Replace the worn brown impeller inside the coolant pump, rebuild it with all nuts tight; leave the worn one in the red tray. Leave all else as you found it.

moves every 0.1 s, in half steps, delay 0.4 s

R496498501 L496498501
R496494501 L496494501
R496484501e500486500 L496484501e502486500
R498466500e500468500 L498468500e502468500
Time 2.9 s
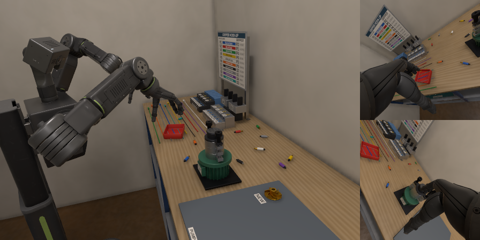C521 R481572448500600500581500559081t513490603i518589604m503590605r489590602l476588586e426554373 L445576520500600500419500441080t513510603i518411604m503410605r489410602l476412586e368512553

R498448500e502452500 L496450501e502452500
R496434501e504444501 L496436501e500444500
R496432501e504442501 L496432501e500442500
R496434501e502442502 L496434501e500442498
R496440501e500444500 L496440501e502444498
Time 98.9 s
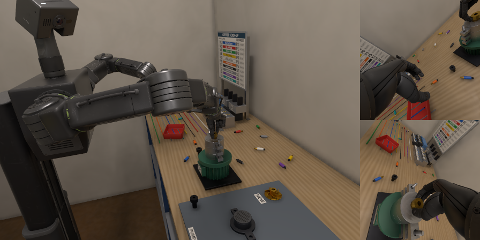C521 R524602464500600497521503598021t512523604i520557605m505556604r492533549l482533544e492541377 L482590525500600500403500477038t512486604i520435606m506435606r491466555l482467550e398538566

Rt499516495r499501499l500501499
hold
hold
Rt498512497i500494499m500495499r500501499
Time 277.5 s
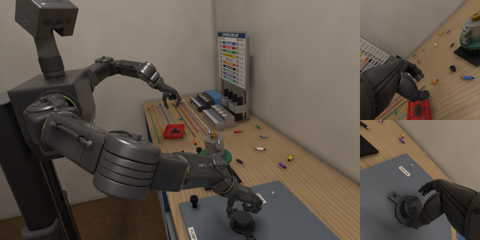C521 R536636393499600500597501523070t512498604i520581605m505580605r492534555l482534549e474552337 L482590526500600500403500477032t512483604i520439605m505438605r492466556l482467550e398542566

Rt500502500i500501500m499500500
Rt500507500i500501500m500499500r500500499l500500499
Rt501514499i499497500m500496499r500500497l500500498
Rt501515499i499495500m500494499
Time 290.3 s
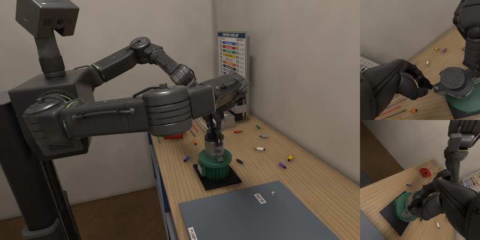C521 R524588447499600500457499590020t513523604i520556605m505557605r491535547l482535543e490539370 L521589479499600501409500458019t512476604i520443605m505445604r492465547l482465543e454523527

hold
R498500498
hold
hold
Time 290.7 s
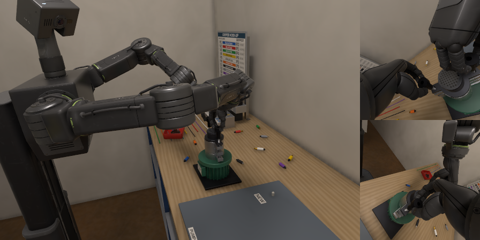C521 R527590452500600500449500586021t513523604i520556605m505557605r491535547l482535543e492541378 L521590478500600500409500458019t512476604i520443605m505445604r492465547l482465543e455524527

hold
hold
R498498498
hold
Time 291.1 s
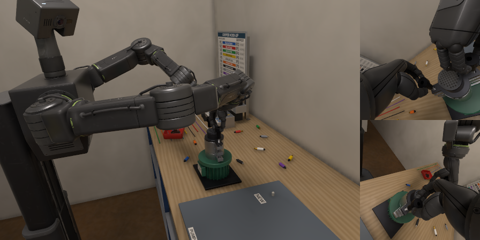C521 R527590452500600500449500586021t513523604i520556605m505557605r491535547l482535543e492541378 L521590479500600500409500458019t512476604i520443605m505445604r492465547l482465543e455524527

hold
R496500499 L496502501496500501500
R496504499 L494504501
R494508499 L494508501494500499500
R496510501 L494508501
R496510501 L496510501
R496510501 L496510499i499509498r499499500
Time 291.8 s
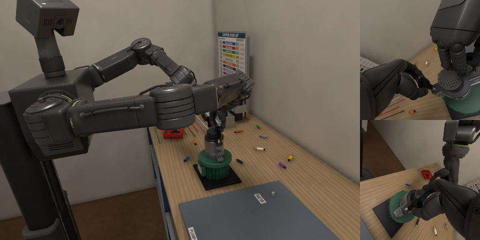C521 R527590451500600500449500586021t513523604i520556605m505557605r491535547l482535543e492541378 L521590479500600499409500458019t512476604i520443605m505445604r492465547l482465543e455524527

R496506499
L498504498
L498500500
hold
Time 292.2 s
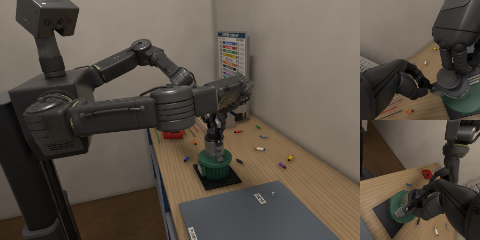C521 R527592451500600500449500586021t513523604i520556605m505557605r491535547l482535543e492542378 L521592479500600497409499458019t512476604i520443605m505445604r492465547l482465543e455525528

hold
R498502500 L496502501
R498506500500508500500 L496506501500508500500
R498508500498546500500 L498506500500546500500e485506525
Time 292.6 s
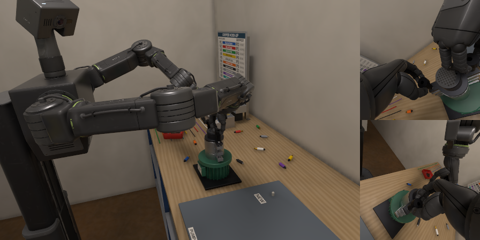C521 R527593451500600500449500586021t513523604i520556605m505557605r491535547l482535543e492543378 L521593478500600497409499458019t512476604i520443605m505445604r491464547l482465543e455526528

R496506501498592500500e488468437 L498504500500590498500
R498504500500626500500t502518495m499493498r500501500e477434425 L498504500500626498500
R498504500502638500500 L496504499499640496500
R498504500504630499500 L496504499499630494500
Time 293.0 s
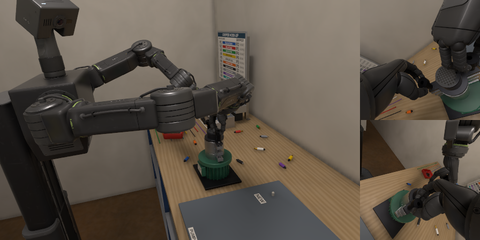C521 R527594451500600500455500589020t513523604i520555605m505556605r491535547l482535543e492542376 L521594478500600497407499464019t512476604i520443605m505445604r491464547l482465543e454526529

R496504501504614499500e467364537 L498502500497616494500t501486496i499512497m500510497
R496502499504602499500e463366570 L498502498497604494500
R495504497502600502500e469402571 L498502500497600496500
R495504497502602500500e489460547 L496502499497602496500
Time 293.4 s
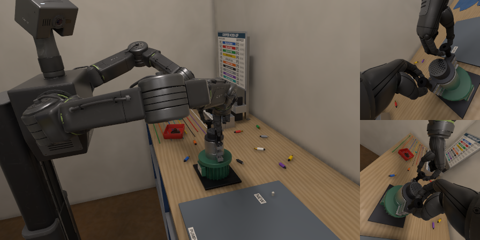C521 R527594451501600498516502599020t513523604i520555605m504556605r491536547l482535543e489534368 L521594479498600498403499525019t512474604i520441606m505443605r491464547l482465543e449527537

R498502498502608500500e509514527 L496504499497608496500t504485495
R500502498502620498500e526546528 L493504497497622496500
R500502498502624498500 L493502497497624496500
R500502498499594496500 L491502498496594499500
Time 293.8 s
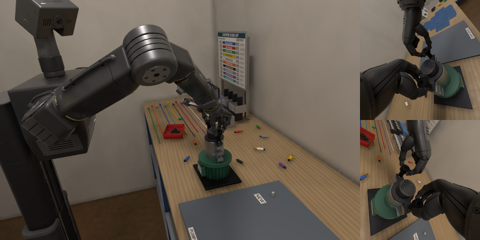C521 R527594451499600499568501573020t512524604i520555605m504556605r491536547l482535543e484513375 L521594479500600499433501575019t511475604i521442606m505444605r491464547l482465543e448535541

hold
L492502500498522500500
hold
R498502498500502500500
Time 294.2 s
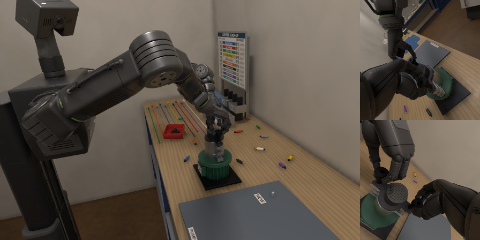C521 R527594451499600501599501511020t513524604i520556605m504556605r491536547l482535543e486516382 L522594478500600498498502600019t511475604i520442606m505444605r491464547l482465543e456547533

Lt506485496i499510497
Rt502516495
Rt501508498i499497499m500497499 L492502500502498500500t503493499i499505499m500505499
R498504498500496500500t500499500i500501500m500501500 L492502502506496501500t499500500i500499500m500499500
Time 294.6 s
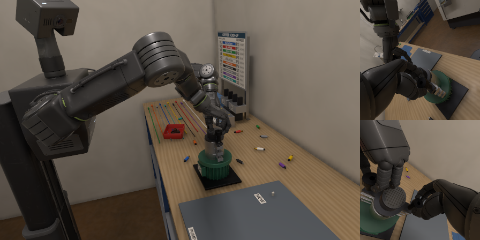C521 R527594452500600500600500503020t513524604i520556605m504556605r491536547l482535543e486516384 L521594478500600497507503600019t510475604i520443605m505444605r491464547l482465543e457548531

R498504498500466500500 L492502502506466501500t500501500
R498502498500422500500t500499500i500502500m500502500 L494502501507424503500t500501500i500498500m500498500
R498500498500388500500t500498500i500502500m500502500 L496502499502388502500t501502500i500498500m500499500
R498498498500372500500t500497500i500503500m500503500e503544414 L496498499500370500500t501503500i500497500m500498500e451440552
R499498496500370500500t500493500i500506500m500505500r500499503l500498502 L496496499498368498500t502507500i499494500m500495499r500500502l500502502
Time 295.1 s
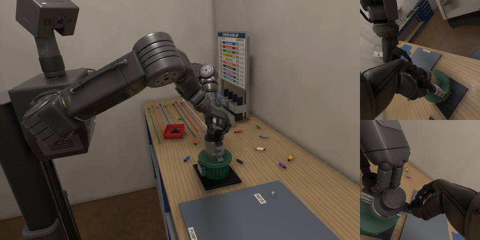C521 R527594452500600500600500504023t513522604i521557605m504557605r491536547l482535543e486516384 L521594478500600498506502600022t509476604i520442606m505442606r491464547l482465543e457548531

R502496498504374497500m501505500l500498505 L495496497495374497500t502507500r500502505l500501504
R502496500506378497500i499503500m501503500r500498504l500499503e515610454 L495496495495380497500i499498500m500498500r500501503e494434491
R504496499506374499500r500499504l501500502 L497496494498376498500t501502500i500501500r500501505l500500502
R502498498504364501500t500504500i500498500m501498500r500499505l501500504 L499496496500368498500t501497500i500503500m500502500r500501505l501501504
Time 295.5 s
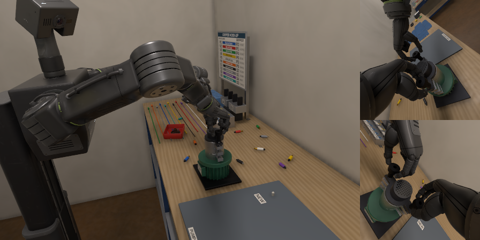C521 R527594452499600499581502559028t513520604i521560605m504561605r491536547l482535543e486520373 L521595479499600502448498586028t510479604i521438606m505439606r491464547l482465543e451543539

R499498496502356502500t500510500i500493500m500492500 L502496498502358498500t501491500i500508500m500507500
R496496501505358503500t500511500i500489500m500488500 L502496498501360496500t501489500i500512500m500512500e552480422
R494496501505396503500t500503499i500499500m500499499 L500496500501398496500t501496499i500503499m500503499
R494496501505448503500t500507498i499497499m500498498r500500499l500500499 L498496498501450496500t501488497i499506498m500505498r500500498l500499499
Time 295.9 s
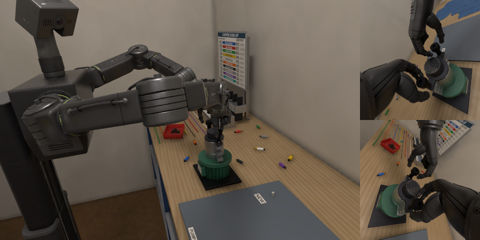C521 R527594451500600498524502597037t513514604i520564605m505564605r492534552l482533547e488534365 L520594479498600500405498532037t512485604i520435606m505436605r491466553l481467547e448531540

R494498499502522500500t501516495i499494498m500495497r500500497l500500498 L496496499502520498500t504478492i499508497m500507496l501500498e494500509
R496498499500582500500t502522493i499490498m500490497l501500498 L495498497502580500500t504477492i499510497m500508497r500500497l501500498
R496498501500622498500t502518494i499493498m500492497l501500498 L498498498500622500500t504477492i499511497m500508497l501500498e459512561
R496498501500638500500t502518493i499492498r500500498l501500498 L498498498500640500500i499512497r500500498l500500498
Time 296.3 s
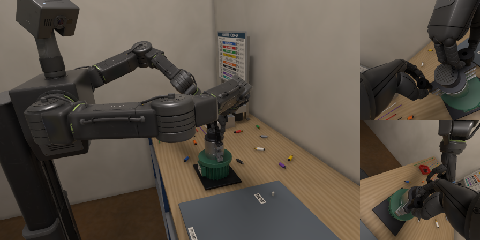C521 R528594451500600500455500589024t513522604i520559605m505558605r492534555l482533550e492547375 L521594479500600499407499464023t511479604i520443605m505444605r491466556l482468550e455527530

R496498501504638499500t502519493m499492497r500500498e481410465 L497496496500640498500t504479493m500509497r500500498l500500498
R496498501504634499500r500500498l500500498 L497496496498634498500t504480493i498513496r500500498l500500498
R496496501504632499500t502520493r500500498l500500498e493440514 L499496496498632498500m499511496r500500498
R496496501504634499500 L497496496496634499500
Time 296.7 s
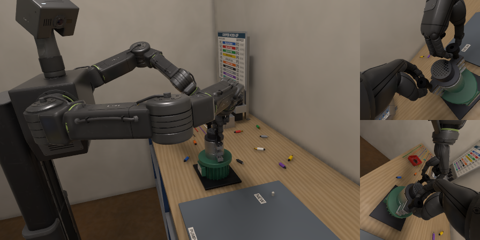C521 R528594451500600498496502600021t513524604i520557605m505557604r492533553l483533548e490544369 L521594479499600500400499505019t511476604i520443605m505445604r491466553l483467547e452528534

R498498500504638497500i498492498r500501498l500501498 L497496496496638499500r500499498l500499498e539580468
R500496500502642498500e511478587 L495496497496642501500
R500496500501620496500t501510497i499496499m500496499l500500499 L495496495496620499500t502490497i499507498m500505498r500500499l501500500
Rt499500500i501500500m500501500r500499501l500499501 Lt499500500i500501500m501500500r500501501l500500501
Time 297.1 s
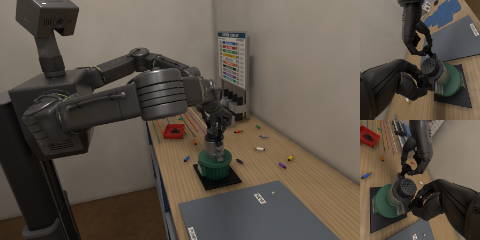C521 R527594451499600498566502575020t513524604i520557605m504556604r492533550l482533545e488531365 L521594479499600502431498572019t511475604i520443605m505445604r491467550l482467545e448534540

R500496500499508496500t500499500i500501500 L493496497498508498500t500501500i500499500m500499500
R498498498498440498500i500502500m500502500e497506464 L494496499500440500500t500501500i500498500m500498500l500501501
R498498498498394500500t501500499i500503500m500503500 L496498501502392500500t501501500i500497500m500498500
R497498496498370500500t500499499i500504500m500503500 L496498501500368500500t501501500i500497500m500498500e451432552
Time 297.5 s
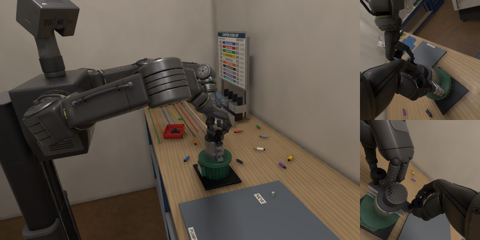C521 R527594451499600501599501513021t512523604i520557605m504556604r492534549l482533544e489527375 L522594478500600501497499600020t512477604i520443605m504445604r492466549l482467544e455545533

R499498496500366500500t500494500i500505500m500505500r500500502l500500501 L496498499498364498500t501507500i500494500m500493500r500500502l500500501
R502498498502368500500t500494501m501504501l500500503 L495496497497370496500m501493500r500500503
R502498500504372499500i500502501r500501504 L495496497497374496500i500498500m501496500l500499503e493422485
R504496499504370499500 L495496497498372498500r500499503l500500503
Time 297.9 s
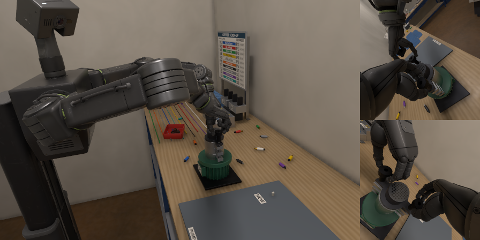C521 R527594452499600499591501542026t513521604i520559605m504559604r492533550l482533545e489527373 L521594478499600502467498594025t511479604i520440605m504442605r492467550l482467545e453544536

R502496500504362501500t500504500i500498500m500498500r500501503l501500503 L498496498499364496500t501496500i500503500m500502500r500499503l501500504
R498498500505356503500t500510500i500492500m500492500 L502496500499358496500t501490500i500508500m500507500
R494498501505360503500t500507500i500493500m500494500e521558594 L502496500501362494500t501489500i500512500m500511500r500500501e550482421
R492498502507402503500t501506499i499496500m500498500l500501500 L500496500501402496500t500499500i500501500m500501500
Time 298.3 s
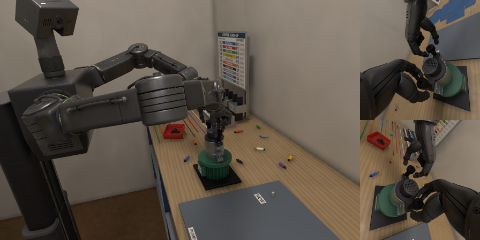C521 R527594451500600497531502595036t512515604i520564605m505563605r492534553l482533548e489536364 L521594478498600501408498539037t512485604i520436605m505436605r492467553l482467548e449528538

R492498502505456503500t501512496i499493498m500496498r500500498l500500498 L498496500503456495500t501492498i500503499m500502499r500500499l500500499
R496498501502528502500t502520493i498490497m500492497 L498496498502528498500t503482495i499506498m500504498r500500497l500500498
R496498501498586500500t501520493m500491496r500500498l500500498e488472439 L497498496502586500500t503476492i499510497m500509497e487508525
R496496501498624498500t502521493i499489497m500490497r500500498l501500498 L498498498500624500500l501500498
